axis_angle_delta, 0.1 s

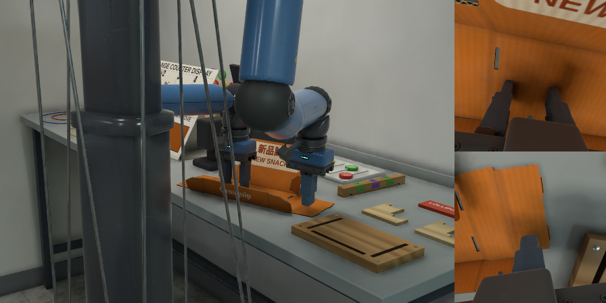R 297 -176 34, 8 4 -100, -7 -100 -5, 0. L 345 44 15, 0 0 -100, -8 -100 0, 43. Base. Camera -890 -682 468, 83 50 -25, 52 -85 0

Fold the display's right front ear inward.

right position: -4.2 0.4 -0.2; rotation: -0.15 0.99 0.00 4.1; gripper: 0.0
left position: 0.0 0.1 -1.1; rotation: 0.05 0.98 0.17 0.2; gripper: 4.4
base: 0.0 0.0 0.0
